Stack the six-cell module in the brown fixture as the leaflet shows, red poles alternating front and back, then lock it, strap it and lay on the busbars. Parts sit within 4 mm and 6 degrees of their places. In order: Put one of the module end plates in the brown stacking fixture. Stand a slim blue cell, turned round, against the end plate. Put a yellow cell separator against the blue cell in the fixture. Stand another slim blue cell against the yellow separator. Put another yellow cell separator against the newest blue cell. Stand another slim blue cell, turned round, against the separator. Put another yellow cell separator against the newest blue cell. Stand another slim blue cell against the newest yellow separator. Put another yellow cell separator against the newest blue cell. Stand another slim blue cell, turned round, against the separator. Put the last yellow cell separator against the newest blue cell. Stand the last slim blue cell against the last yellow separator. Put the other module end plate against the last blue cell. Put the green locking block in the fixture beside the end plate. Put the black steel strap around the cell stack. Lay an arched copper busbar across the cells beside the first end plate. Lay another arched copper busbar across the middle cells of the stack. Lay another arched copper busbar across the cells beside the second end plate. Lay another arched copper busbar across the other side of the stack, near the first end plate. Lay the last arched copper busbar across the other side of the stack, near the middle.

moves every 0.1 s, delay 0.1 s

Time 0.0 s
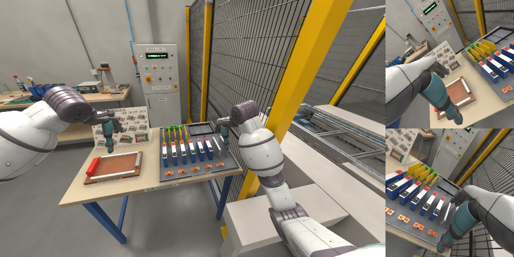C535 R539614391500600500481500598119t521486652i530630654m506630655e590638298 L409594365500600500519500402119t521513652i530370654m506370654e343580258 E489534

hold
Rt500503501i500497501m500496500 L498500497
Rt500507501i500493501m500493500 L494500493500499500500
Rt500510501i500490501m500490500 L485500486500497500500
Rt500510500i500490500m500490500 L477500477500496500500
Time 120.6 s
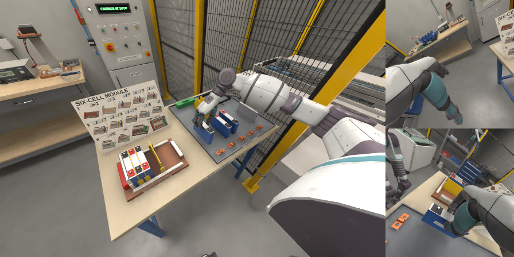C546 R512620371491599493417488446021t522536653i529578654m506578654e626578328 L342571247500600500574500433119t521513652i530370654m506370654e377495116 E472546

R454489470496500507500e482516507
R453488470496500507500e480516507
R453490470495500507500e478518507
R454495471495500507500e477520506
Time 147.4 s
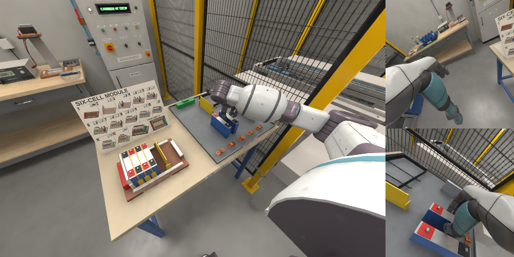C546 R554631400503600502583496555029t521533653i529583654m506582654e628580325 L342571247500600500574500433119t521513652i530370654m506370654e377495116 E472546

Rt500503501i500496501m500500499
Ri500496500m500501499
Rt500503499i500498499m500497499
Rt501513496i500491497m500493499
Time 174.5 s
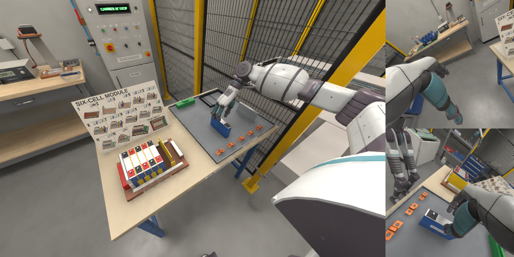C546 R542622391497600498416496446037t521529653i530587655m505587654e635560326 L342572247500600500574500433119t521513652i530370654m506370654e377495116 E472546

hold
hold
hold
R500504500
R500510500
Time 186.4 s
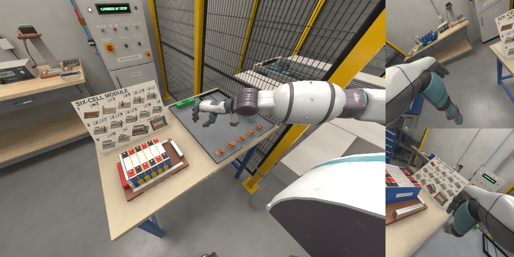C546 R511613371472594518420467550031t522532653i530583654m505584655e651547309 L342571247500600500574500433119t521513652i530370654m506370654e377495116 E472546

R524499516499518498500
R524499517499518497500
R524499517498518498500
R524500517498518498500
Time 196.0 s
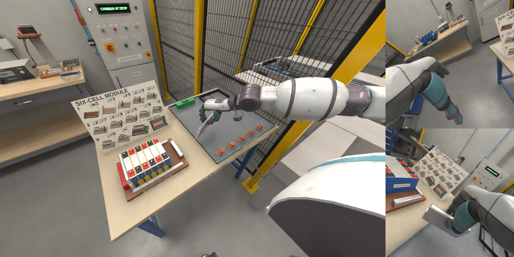C546 R516616374478597513416475548008t522543653i529571654m506571654e652545308 L342571247500600500574500433119t521513652i530370654m506370654e377495116 E472546

R473498483500479503500e489515514
R473498484500480503500e487514516
R474498484500480503500e484518517
R474498483500479503500e483521517
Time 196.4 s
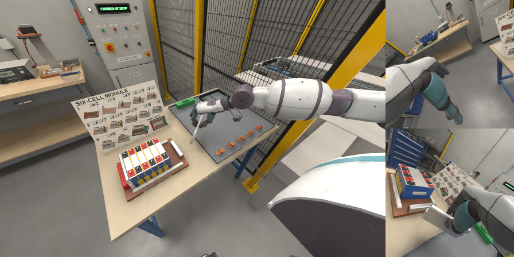C546 R505616368473596507407472523008t522543653i529571654m506571654e648551313 L342571247500600500574500433119t521513652i530370654m506370654e377495116 E472546

R474497483499479503500
R474497484500480502500
R474498484500480502500
R474499484499480502500
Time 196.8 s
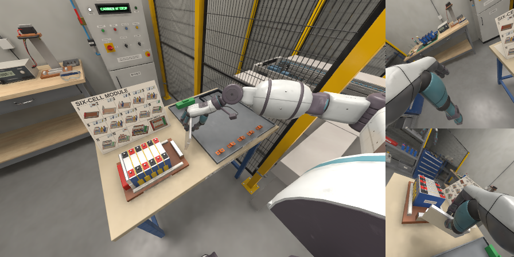C546 R495616361469595499405469495008t522543653i529571654m506571654e640560320 L342571247500600500574500433119t521513652i530370654m506370654e377495116 E472546

R475498484499481502500
R475498485499481502500
R476499485499482502500
R476501486499482502500e469520519
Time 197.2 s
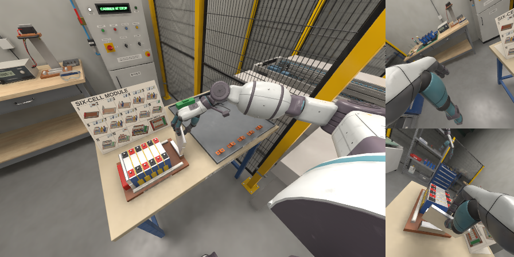C546 R485615354468594489411466471008t522543653i529571654m506571654e630571328 L342571247500600500574500433119t521513652i530370654m506370654e377495116 E472546

R479505487499484502500
R481509489499486502500m500494497
R486511491499489501500
R490510494499493500500
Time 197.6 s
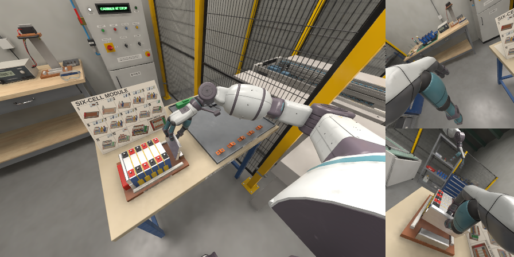C546 R476618348468593481420463453008t522543653i529572654m505571654e618579334 L342571247500600500574500433119t521513652i530370654m506370654e377495116 E472546

R495507497500496500500
hold
hold
hold
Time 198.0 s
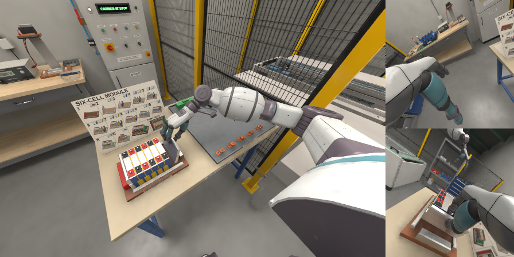C546 R474621347469593479423463448008t522543653i529572654m505572654e613583336 L342571247500600500574500433119t521513652i530370654m506370654e377495116 E472546

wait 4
R498500499497500500500
R495503499495499500500
R494507500495498500500
R495509501497498500500
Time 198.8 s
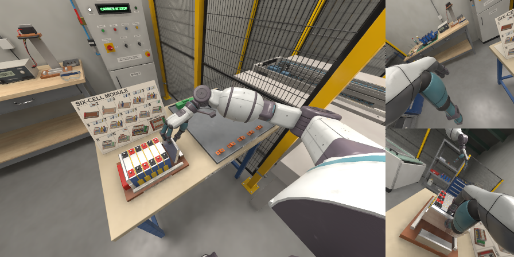C546 R473622347469592476423461450008t522543653i529572654m505572654e612584336 L342571247500600500574500433119t521513652i530370654m506370654e377495116 E472546

R497508501
R498506501
R499504500501500501500
R499505497502500502500
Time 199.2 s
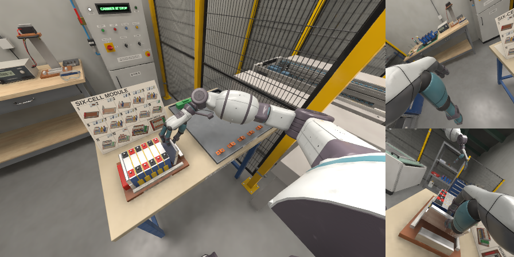C546 R472625347470592473424460449008t522543653i529572654m505572654e609586337 L342571247500600500574500433119t521513652i530370654m506370654e377495116 E472546

R498505495503500502500
R498504494503500502500t501522493i501486495m501494498
R498502495
R499501497502500501500
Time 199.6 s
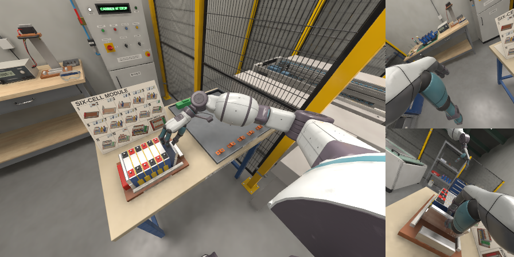C546 R471628346468592476425460448008t522543653i529572654m505572654e610588336 L342571247500600500574500433119t521513652i530370654m506370654e377495116 E472546

R500501498
Rt501521492m500492496
R501501500
hold
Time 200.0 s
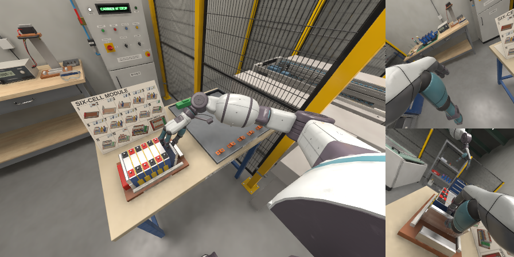C546 R471629345467592478425461447008t522544653i531572655m506572655e610588335 L342571247500600500574500433119t521513652i530370654m506370654e377495116 E472546

hold
hold
R500501499t500511497i499492498m500496499
Rt500500501i500499500m500499500
R500501500t500499500i500501500m500501500
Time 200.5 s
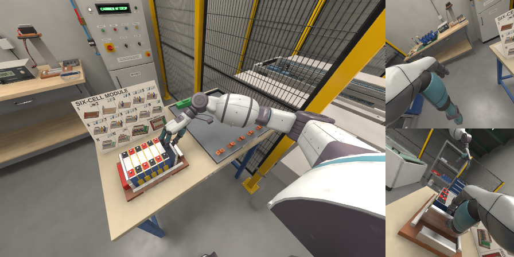C546 R471629345467592478425460447009t521543653i530572655m505573655e610588335 L342571247500600500574500433119t521513652i530370654m506370654e377495116 E472546

hold
Rt500500499i500501500m500501500
Ri500501500m500502500
Rt500496500i500505500m500505500
hold
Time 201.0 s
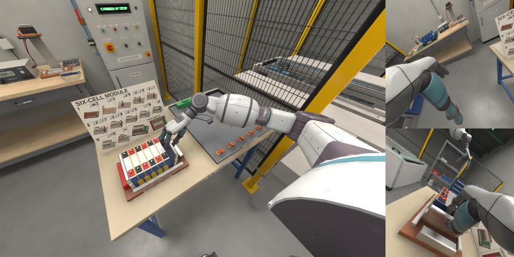C546 R471629345467592478425460447013t521541653i531574655m505574655e610588335 L342571247500600500574500433119t521513652i530370654m506370654e377495116 E472546

Rt501496500i500503500m500504500
hold
Rm500502500
R500500500t500501499m500502500
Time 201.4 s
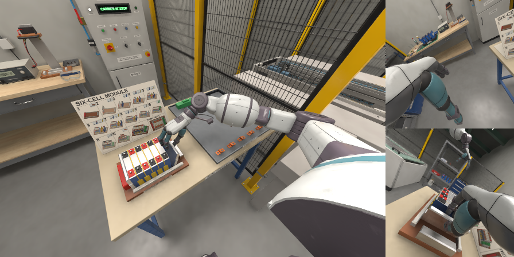C546 R471629345467592478425460447022t522536653i531578655m505578654e610588335 L342571247500600500574500433119t521513652i530370654m506370654e377495116 E472546

hold
R501500500
R501498500499501501500t500502500
R501496501497501504500m500501501e504500498
R501493503494502507500t500503500m500499501
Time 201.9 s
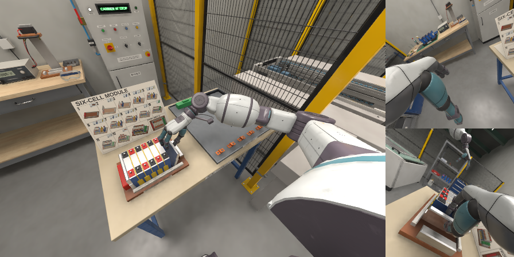C546 R471629345467592477425460448023t522536652i531578655m505579654e611588335 L342571247500600500574500433119t521513652i530370654m506370654e377495116 E472546

R501491503492502510500m500499500
R498491502492502510500
R494494498494501508500
R490497494
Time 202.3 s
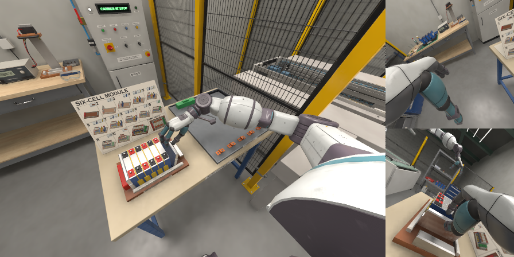C546 R471625346456585470429447454020t522538653i531578655m505579655e613590332 L342571247500600500574500433119t521513652i530370654m506370654e377495116 E472546

R488499492
R490495494500501499500t500499500
R495488498501502498500
R500483504502505497500e505483505
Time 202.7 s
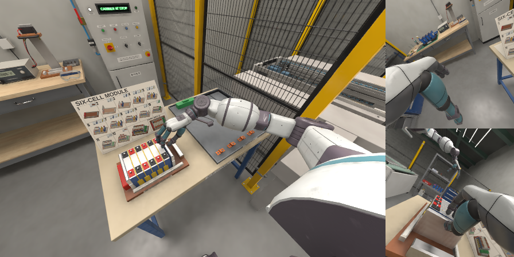C546 R467624343453583468430444456020t522538652i531578655m505579655e611593332 L342571247500600500574500433119t521513652i530370654m506370654e378495116 E472546

R503485511502509496500t500500501
R504489517502513496500i499500500m501500500
R504495521501517496500
R504496524500519496500
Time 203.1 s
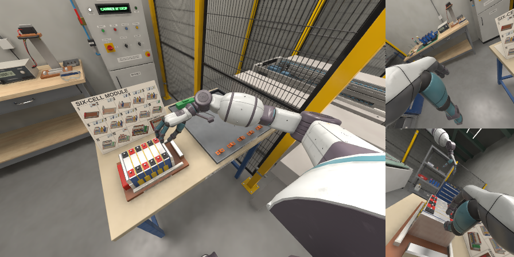C546 R467619348455586476423449463021t522537653i530578655m505579655e614586333 L342571247500600500574500433119t521513652i530370654m506370654e377495116 E472546

R504496525500520496500
R504497525500520496500
R504498523500520496500
R504498524500519497500e512479500
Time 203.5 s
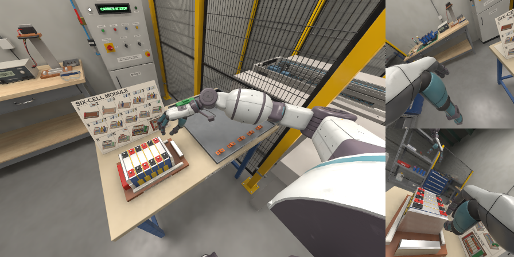C546 R469617358455589487413454485020t522538653i530578655m506579655e620580332 L342571247500600500574500433119t521513652i530370654m506370654e377495116 E472546

R504498523500519497500
R503498523500518497500
R503498522499518497500
R503499521499518497500
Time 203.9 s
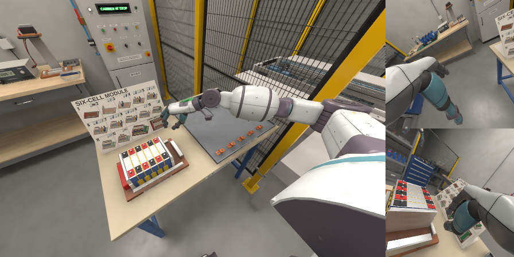C546 R470616368458591498410458509020t522538653i530578655m506579655e624572333 L342571247500600500574500433119t521513652i530370654m506370654e377495116 E472546

R503499522499518497500
R503499522499518497500
R503500523499518497500
R503500522499518498500
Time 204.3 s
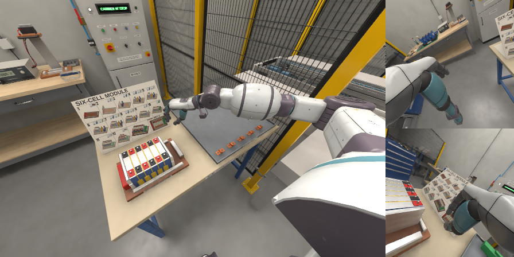C546 R472616377462592505413462531020t522538653i530578655m506579655e624570333 L342571247500600500574500433119t521513652i530370654m506370654e377495116 E472546

R503500522498518498500
R503501523498518498500
R503501523498518497500
R503501523498518497500
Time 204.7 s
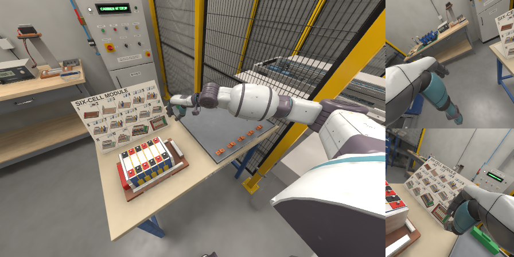C546 R473616386467594511422466553020t522538653i530578655m506579655e622574333 L342571247500600500574500433119t521513652i530370654m506370654e377495116 E472546

R503501523498518498500e488509505
R503502523498518498500
R503502523498518498500
R503503523498518498500
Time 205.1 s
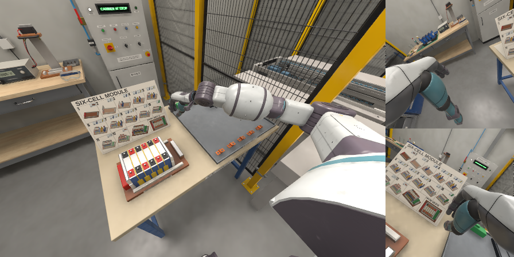C546 R475617395472595515436470571020t522538653i530578655m506579655e617578335 L342571247500600500574500433119t521513652i530370654m506370654e377495116 E472546

R503503523498518498500
R503503523497518499500
R503503523497518499500
R503503523497518499500
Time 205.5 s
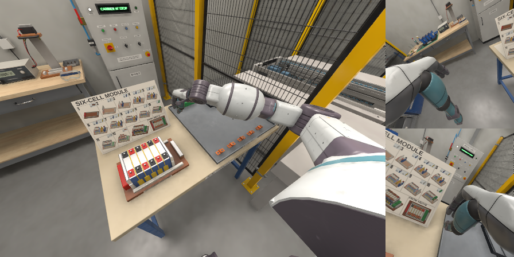C546 R476617403477596517452474584020t522538653i530578655m506579655e611582338 L342571247500600500574500433119t521513652i530370654m506370654e377495116 E472546

R503503524497518499500
R502504523497518499500
R503505523497518499500e477506509
R503505523497518500500
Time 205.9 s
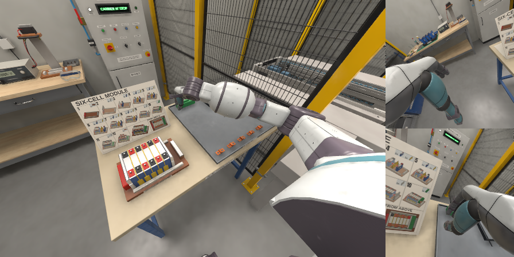C546 R477619414482597517477479595020t522538653i530578655m506579655e602586341 L342571247500600500574500433119t521513652i530370654m506370654e377495116 E472546

R503505523497518500500
R503505523497518500500
R503506523497517500500
R503506523497517500500
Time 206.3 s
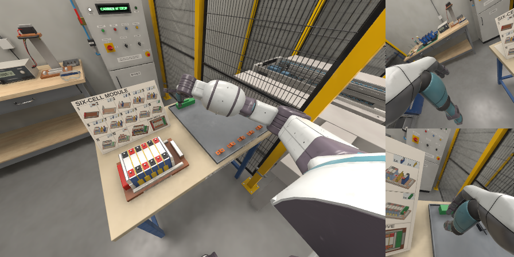C546 R479620423485597517501483599020t522538653i530578655m506579655e593589344 L342571247500600500574500433119t521513652i530370654m506370654e377495116 E472546

R503506523497518500500
R503506522498518501500e474502507
R503506522498518501500
R504506523498518501500
